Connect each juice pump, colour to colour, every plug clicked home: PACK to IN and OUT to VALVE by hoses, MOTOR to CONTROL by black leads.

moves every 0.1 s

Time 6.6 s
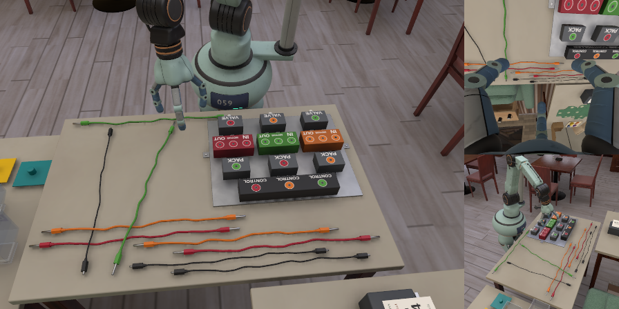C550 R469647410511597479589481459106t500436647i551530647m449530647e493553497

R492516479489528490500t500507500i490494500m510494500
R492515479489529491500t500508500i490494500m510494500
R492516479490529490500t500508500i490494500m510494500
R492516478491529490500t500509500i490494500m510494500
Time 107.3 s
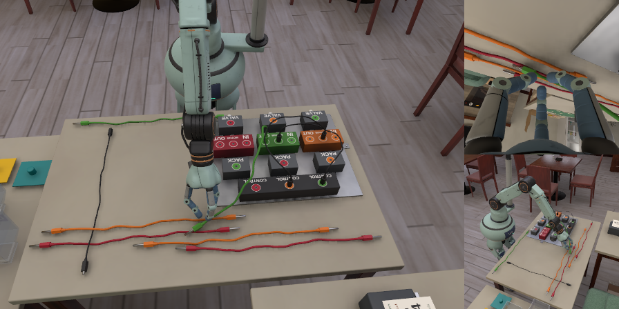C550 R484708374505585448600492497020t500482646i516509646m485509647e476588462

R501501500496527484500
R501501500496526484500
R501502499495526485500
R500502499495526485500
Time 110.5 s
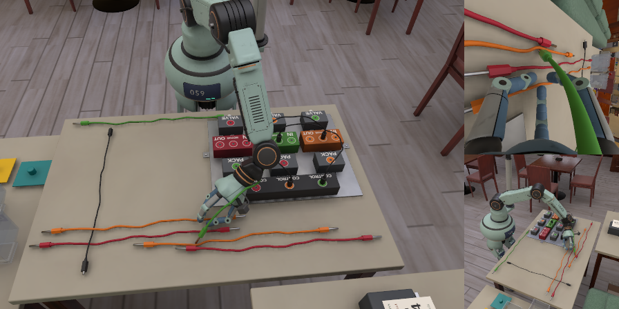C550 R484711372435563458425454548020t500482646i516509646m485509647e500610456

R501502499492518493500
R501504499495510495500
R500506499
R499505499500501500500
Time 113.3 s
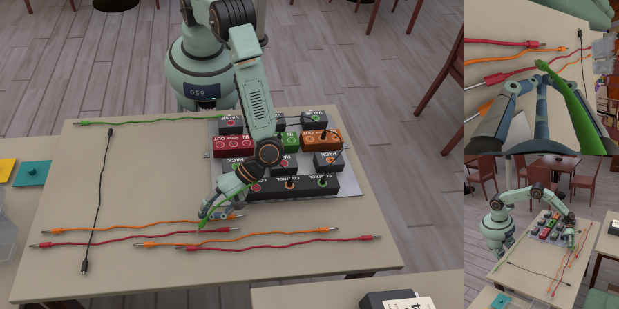C550 R484705372433564463430462560000t500493648i507504648m493504648e500609456

Rt500506498i494496497m506496497
Rt500505498i495497497m505497497
R500502500t500504498
R500510500t500503498i496498498m504498498
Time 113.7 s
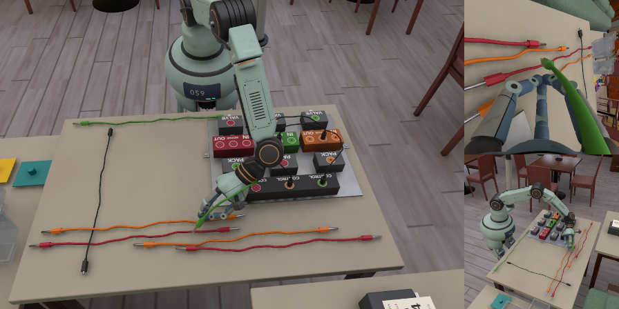C550 R484706372433564463430462560000t500493648i507504648m493504648e501609456

R500517500i495497497m505497497
R500517500t500504498
R500512500i494497497m506497497
R500506500t500505498i494497497m506496497
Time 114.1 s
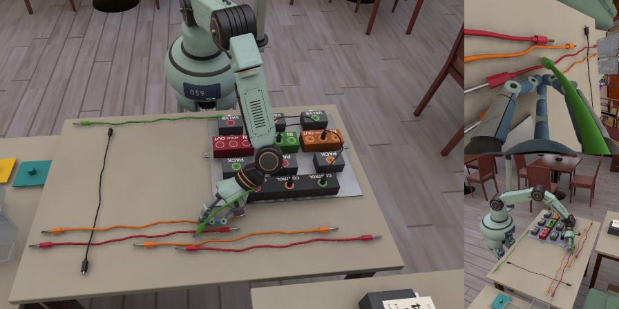C550 R484712372433564463430462560000t500493648i507504648m493504648e501614455

hold
Rm506497497
Rt500504498i495497497m505497497
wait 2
Rt500502498i496498497m504498497
Rt500496498i501501498m499501498
Rt500490499i507504499m493504499
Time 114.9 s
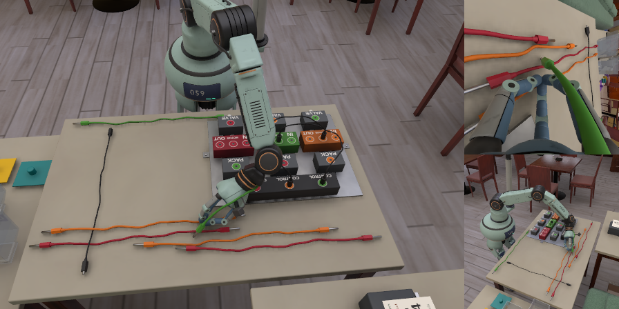C550 R484712372433564463430462560002t500491646i508505647m493505647e501614454

Rt500489499i509505499m491505499
Rt500493500i507504500
Rm496502500
hold
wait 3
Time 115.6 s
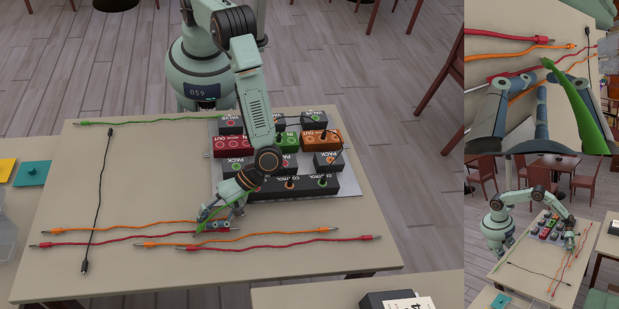C550 R484712372433564463430462560020t500482646i515509646m485509647e501614454

R500497500
R500492500
R500488500
R500485500
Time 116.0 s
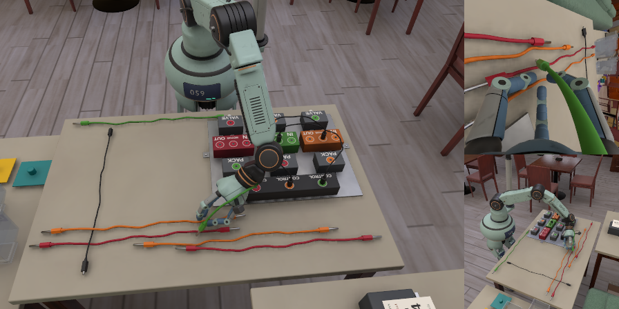C550 R484708372433564463430462560020t500482646i515509646m485509647e501612455

R500488500
hold
hold
hold
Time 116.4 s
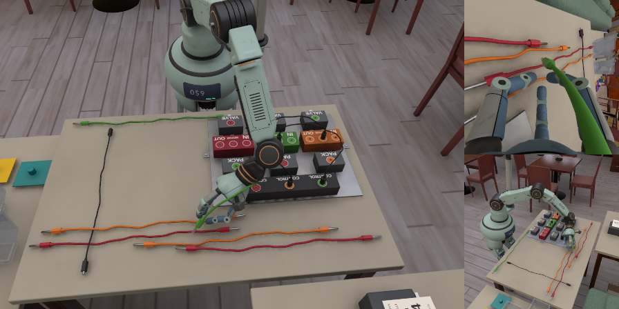C550 R484706372433564463430462560020t500482646i515509646m485509647e501610456

R498495500507494503500
R497491502513488507500
R495490504517484509500
R494490504520482510500
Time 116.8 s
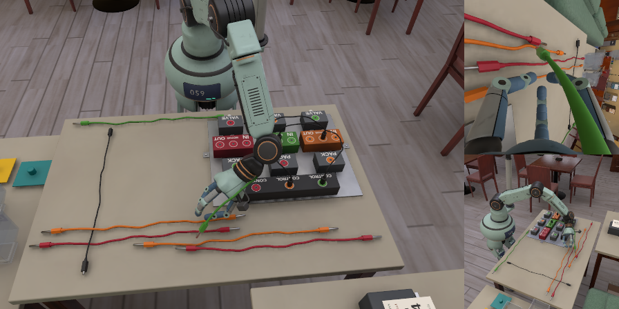C550 R482703373433564462426444537020t500482646i515509646m485509647e500607457

R493488505521481511500
R491489507521481511500
R489491509521481511500
R487492510521481511500
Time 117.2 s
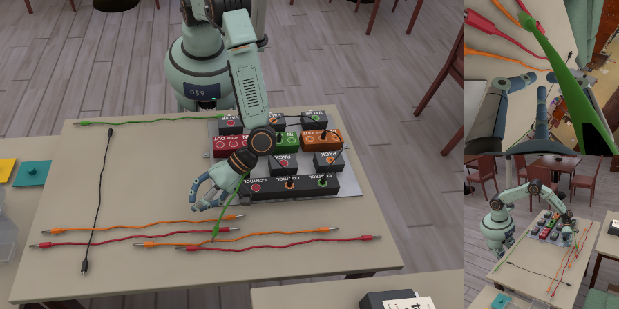C550 R479699376433564463431428499020t500482646i515509646m485509647e497601459

R483495512521481511500
R480497514521480511500
R479498516521480511500
R476497518521481511500
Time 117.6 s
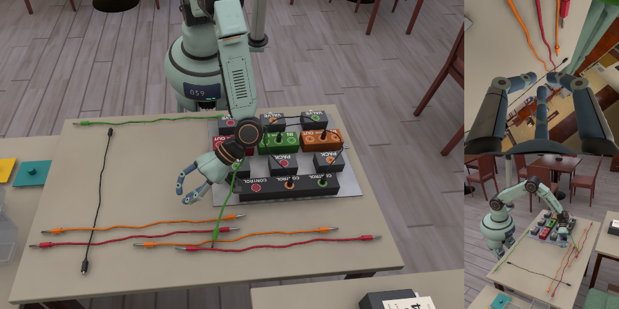C550 R470697382433564463451424457020t500482646i515509646m485509647e493594461

R474497520519482511500
R473497521518483510500
R473497521516486508500
R473496520512489506500
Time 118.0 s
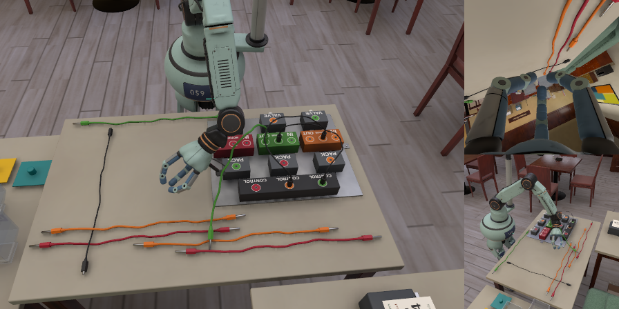C550 R457695392433564463479435427020t500482646i515509646m485509647e487587465

R475495518507494504500
R479494516
R488496510
hold
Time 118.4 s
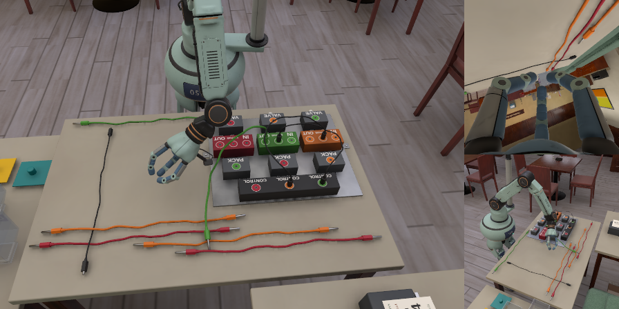C550 R450694397433564463483438423020t500482646i515509646m485509647e482582468

hold
hold
hold
hold
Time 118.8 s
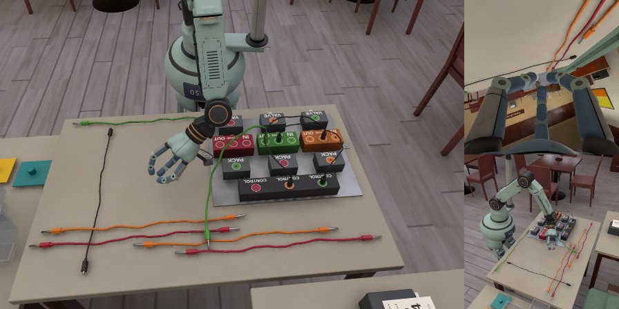C550 R450694397433564463483438423020t500482646i515509646m485509647e482582468

hold
R501491499495499498500
R503483498490498497500
R508485494485496494500
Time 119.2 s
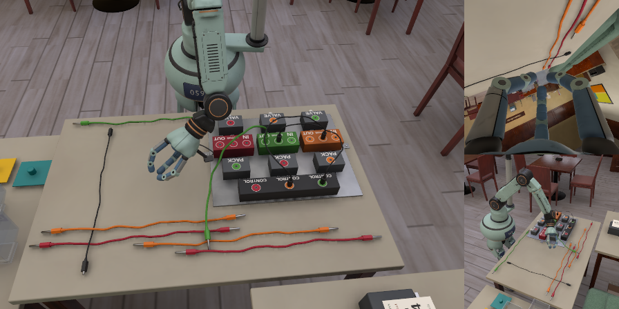C550 R450690397435563457482433428020t500482646i515509646m485509647e482579471

R514493490482495491500
R518499488482494488500
R519504487484494485500
R518507487485495482500
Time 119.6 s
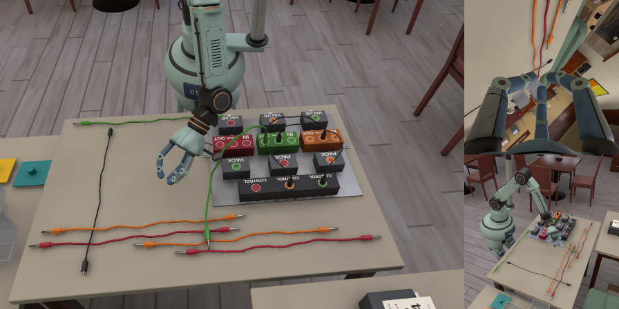C550 R459689390452559435472420447020t500482646i515509646m485509647e481577473

R517508487487496481500
R517508487489496480500
R517508486491496479500
R518508486493497478500
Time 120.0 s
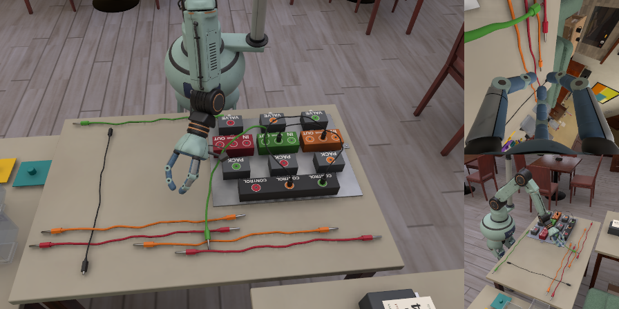C550 R468693384474560424451424457020t500482646i515509646m485509647e478578471

R517508486495498478500
R517508486497498477500
R517508486499498478500
R517508486500498479500
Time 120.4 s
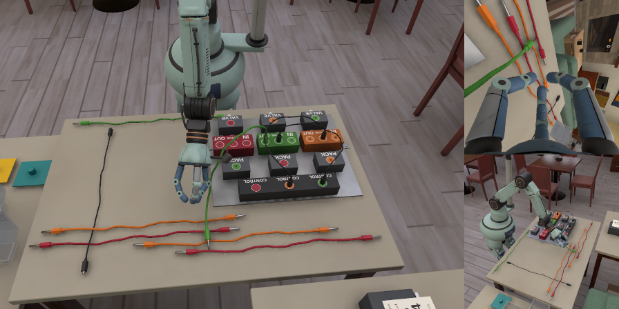C550 R476696378496562422429443458020t500482646i515509646m485509647e475581468

R517510486502498480500
R516513487503499484500
R514515489503500488500
R509516493501500493500
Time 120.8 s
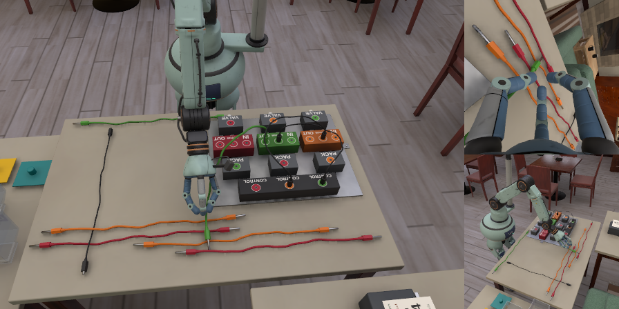C550 R482701374509565424420460456020t500482646i515509646m485509647e474586464

R504514497500499497500
R501508500
R500502500
hold
hold
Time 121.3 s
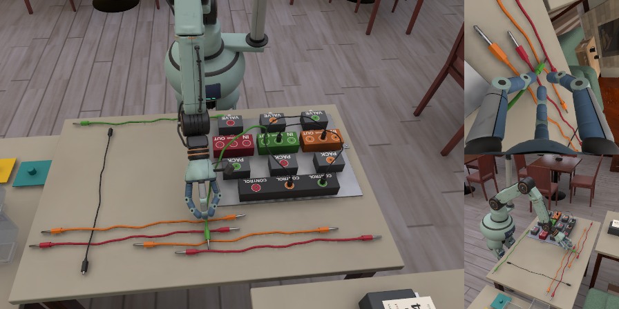C550 R483705373512564424419462455020t500482646i515509646m485509647e474589462

R500509494
R501517489500499500500
R501519489500498500500
R501516492500498500500
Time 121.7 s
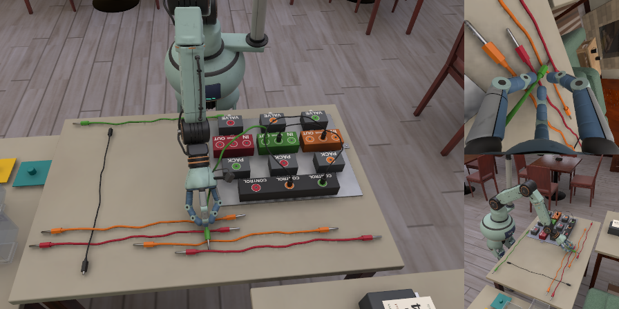C550 R484711369513564425420462454020t500482646i515509646m485509647e474595458

R500513496
R500509499
R500504500
hold
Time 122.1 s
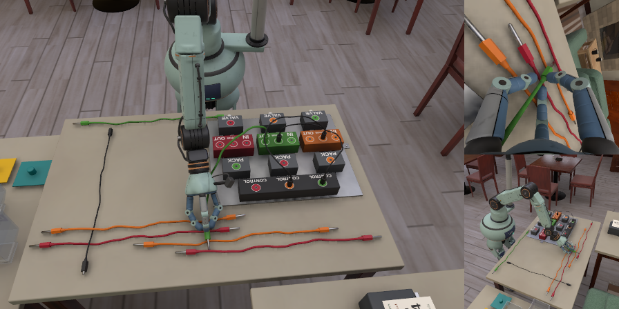C550 R484714368514564425420462453019t500483646i515509646m485510647e474598456

R499503500t500499501m499499500
Ri500499500
Rt500498502m499498500
R500500500
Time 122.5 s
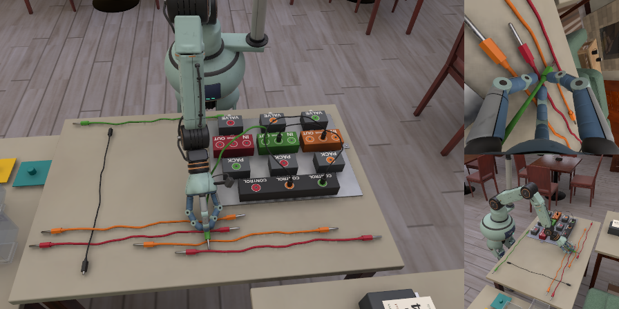C550 R484714368514564425420462453018t500484646i516509647m485510646e474598456

R499498500t500497502
R497498499
R496499498t500497501
R497502498m500501500
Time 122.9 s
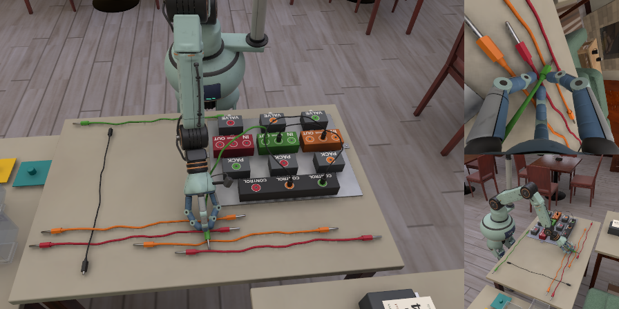C550 R483714368514564425420462453020t500481648i516509647m485508646e473597457

R499504499t500499500
Rt500499500
hold
R499503500
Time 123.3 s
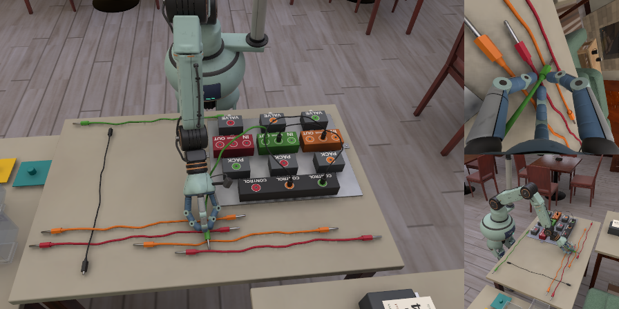C550 R483714368514564425420462453019t500483647i516509647m485509646e473598456

hold
hold
R499504500t500504500i496498500m504498500
R499505500
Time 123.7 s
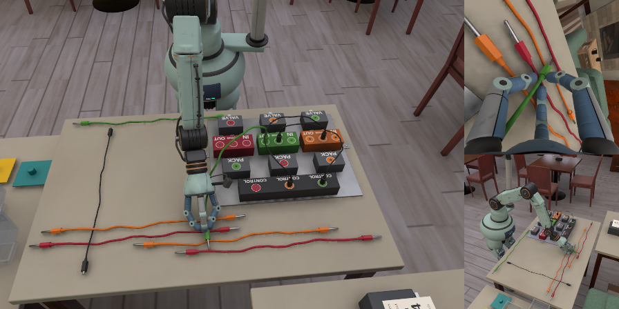C550 R483714368514564424420462453019t500483646i515508647m485509646e473598456

R499505500t500504500i500501500m504498500
R500506500t500499500i501500499m504497500
Rm504497500
Rt500497501m504497500
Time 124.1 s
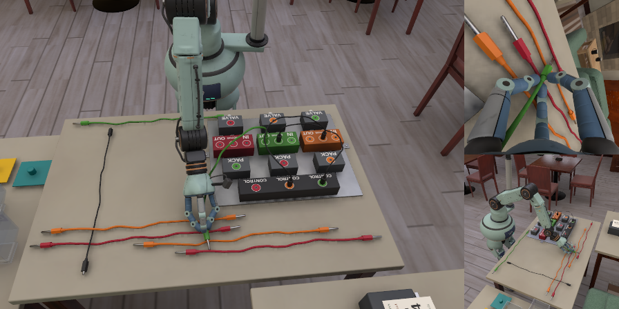C550 R483715368514564424420462453012t500488645i515510647m490507647e473599456

Rm504497500
R500504500i501499500m504497500
R500500500m505497500
R500496500m505497499
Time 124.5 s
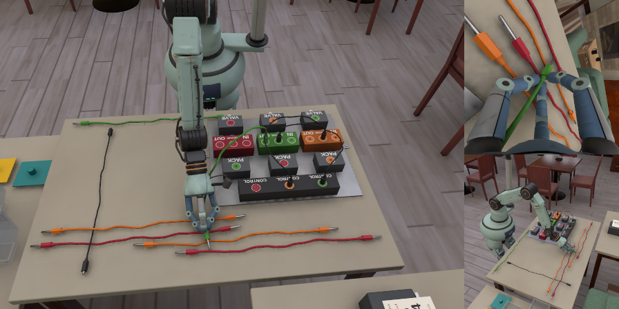C550 R482715368514564424420462453010t500487645i516510646m494504647e473598456

R500492500t500501499i495496498m506497496
R501487500t500509496i487493494m512493491
R501483500
R500483500t500506498i493496497m506496496
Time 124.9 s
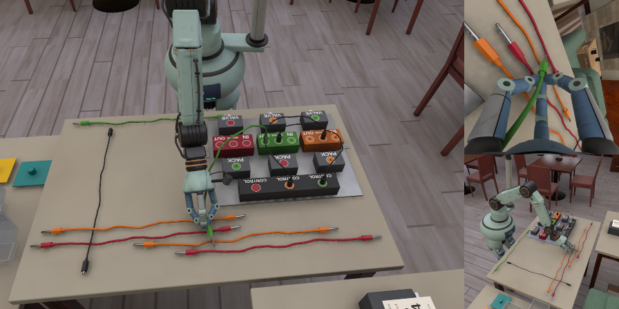C550 R483710368514564425420462453000t500490644i511506644m501499643e473595458

R500488500t500503499i495497498m504498498
hold
R500500500t500502502i499499502m500500503
hold
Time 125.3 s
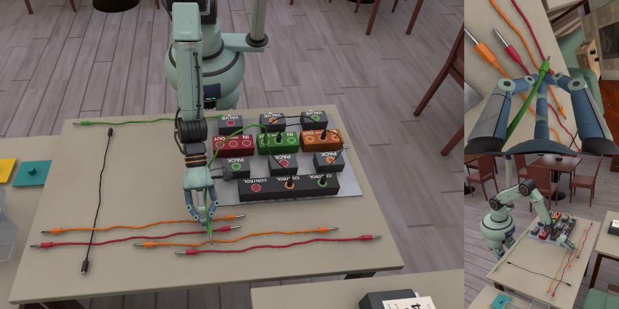C550 R483707368514564425420462453001t500488646i511507646m500501645e473592460

Rt500505500i497498501
Rt500508499i495497500
Rt500508498i494496499
Rt500509498i493495498
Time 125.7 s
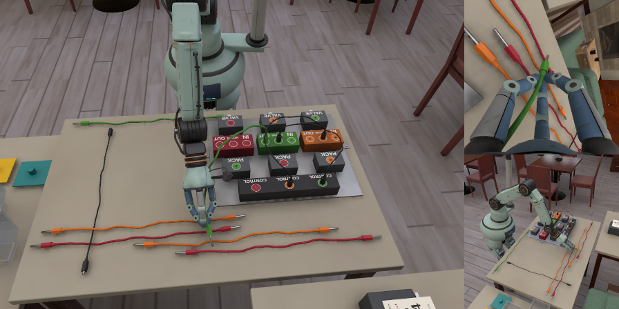C550 R483707368514564425420462453001t500491649i511507649m499503648e473592460

R500501500t500509498i492495498
R500508500i491494498
R500515500i491494497
R500516500t500509496i491494495m504495497
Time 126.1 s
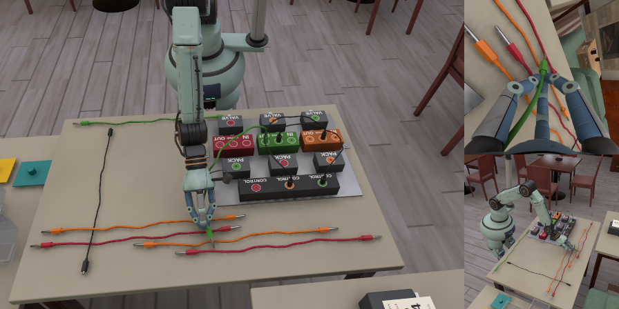C550 R483709368514564425420462453000t500492650i510507650m498504649e473595458

R500512500t500514493i486491491m510491493
R500507500t500515492i484490490m512490491
hold
hold
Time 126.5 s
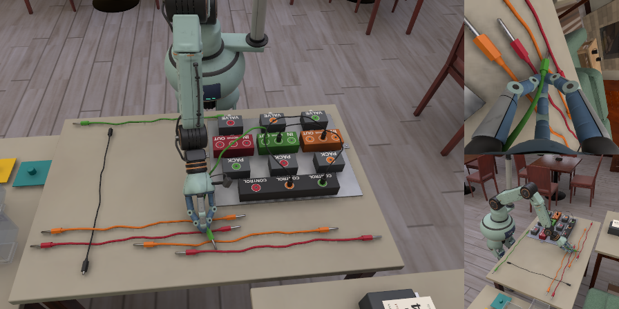C550 R483713368514564425420462453000t500493649i509507650m499504648e473597457

hold
Rt500513493i485490491m510491492
Rt500504496i493495494m501496496
Rt500493497i502500496m491502498
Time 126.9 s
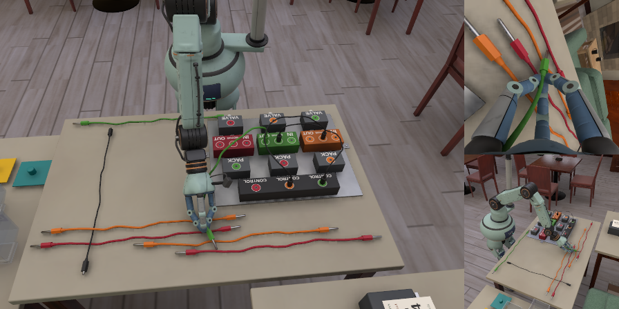C550 R483713368514564425420462453000t500493649i509506649m498504648e473597457

Rt500490498i506502497m487505499
Rt500490498i506503499
Rt500494500
Rt500498500
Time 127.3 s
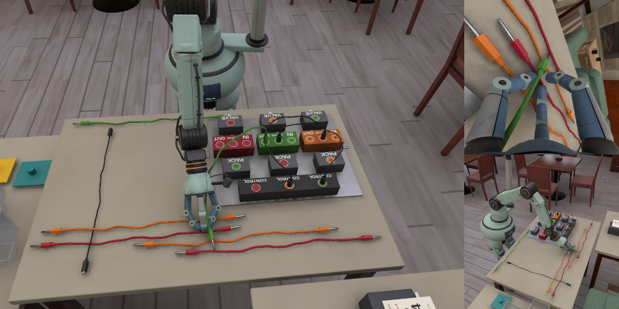C550 R483713368514564425420462453018t500482646i514508646m486508646e473597457

hold
Rt500501500m499500500
R500499500
R500497500
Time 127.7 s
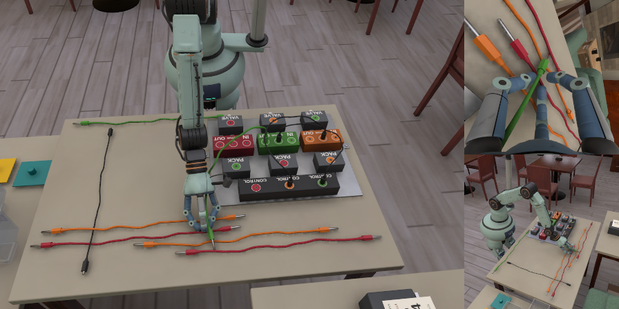C550 R483713368514564425420462453019t500482646i515509647m485509647e473597457

R500493500
R500489500
R500486501
R500487500
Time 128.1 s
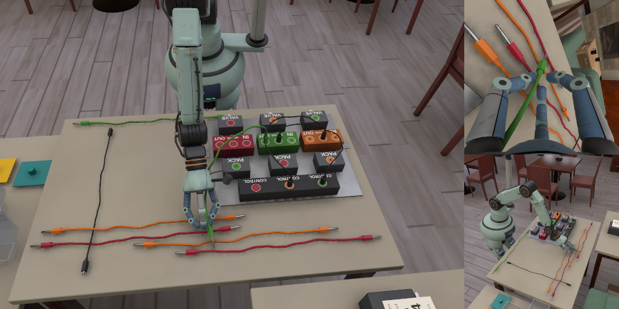C550 R483709368514564425420462453019t500482647i515509647m485509647e473594459

hold
R500499500
hold
hold
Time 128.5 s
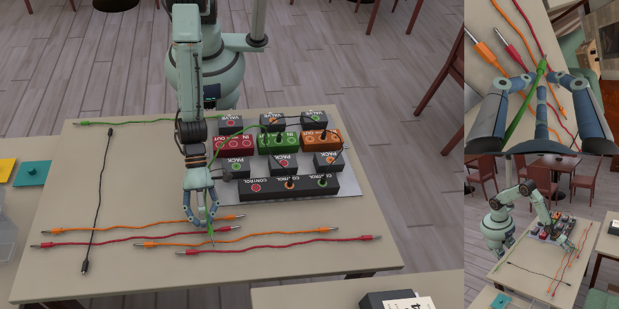C550 R483707368514564425420462453019t500482647i515509647m485509647e473593459

R500502496503495501500
R500504493505491502500
R499504492506491502500
R500504493506492501500
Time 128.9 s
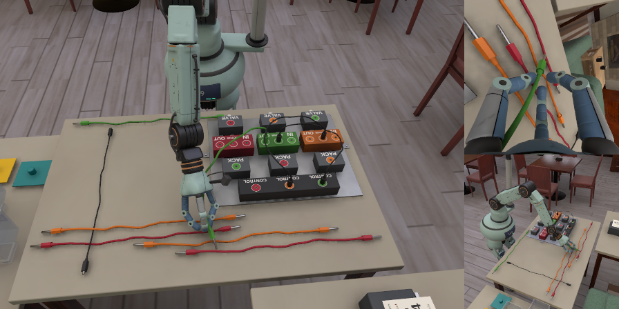C550 R483709365520570432427464442019t500482646i515509647m485509647e471594459

R500504494505492501500
R500504495504493501500
R500504496504494501500
R500505497504494501500
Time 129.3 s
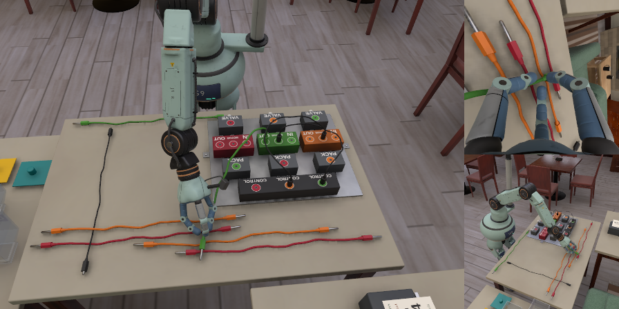C550 R483711363525575438434467433019t500482646i515509647m485509647e469597457

R499507498
R499507499
hold
hold
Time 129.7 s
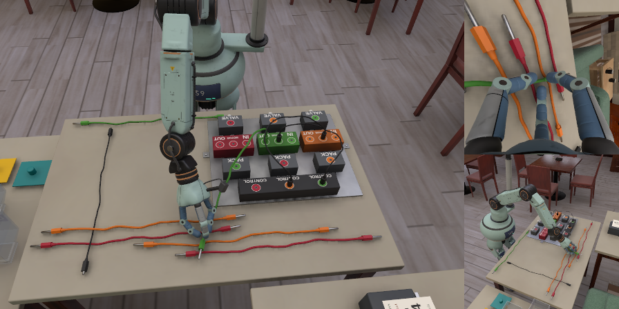C550 R483713363526575440435467431019t500483646i515509647m485509647e468599456

hold
hold
Rt500499501
Rt500504501i496497500m504498500
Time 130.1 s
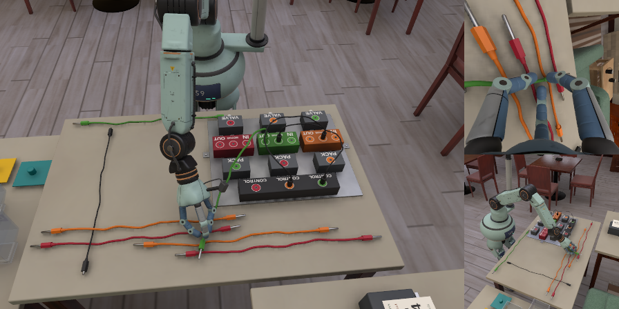C550 R483713363526575440435467431019t500483646i515509647m485509647e468599456

R500502499t500504500
R500504499t500506500i495497500m504497500
Rt500506500i495497500m505497500
Ri495497500m505497500
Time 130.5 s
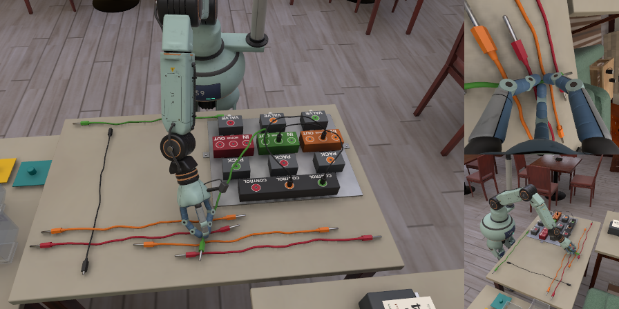C550 R483713363526575440435468431006t500490647i510505647m489507647e468600456

R499502499t500505500i495497500m505497500
Rt500506500i495497500m506496499
Rt500501499i495497499m507495498
Ri494497499m503496498
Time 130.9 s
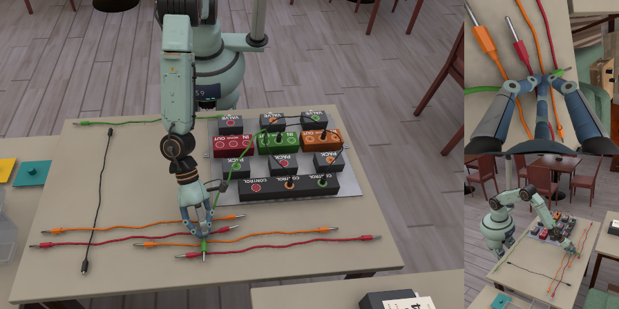C550 R483713363526575440435468431001t500491648i506503648m491506649e468600456

R500499499t500507497i494496497m508494496
R500495500t500514494i487493491m515491490
R500491499t500520490i481489485m522487484
R500488500t500520489i480488484m524485482
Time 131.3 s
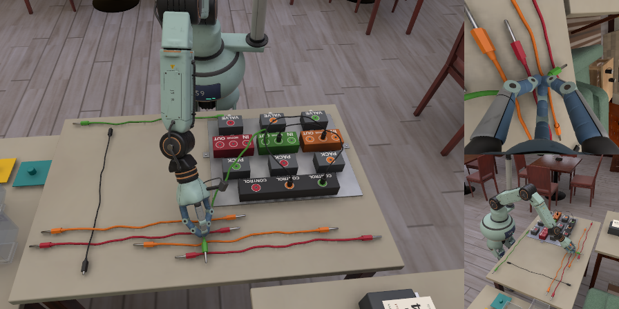C550 R483711363526575440435467431000t500493647i503503647m492507648e468598456

R500484500
R500482500
R500488500
hold
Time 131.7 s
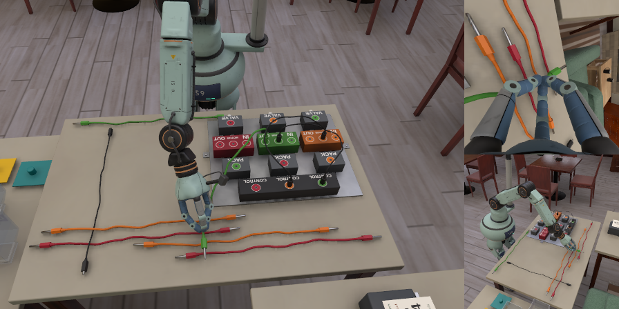C550 R483705363526575440435467431000t500493647i503503647m492507648e469594459

hold
R500500500
hold
R501492501499500503500
R503476503497499507500
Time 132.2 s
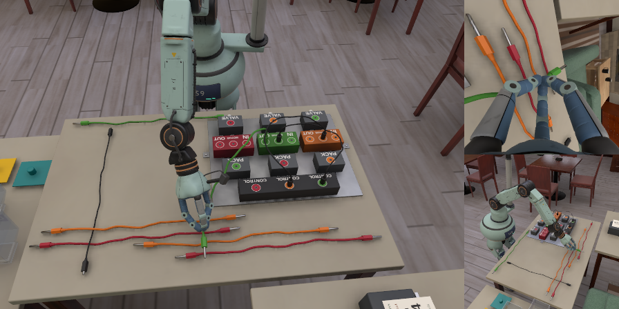C550 R483702363524575439437465431000t500493647i503503647m492507648e469593459

R505460505496499511500
R507453507495499515500
R507450507495499516500
R507450507495499516500
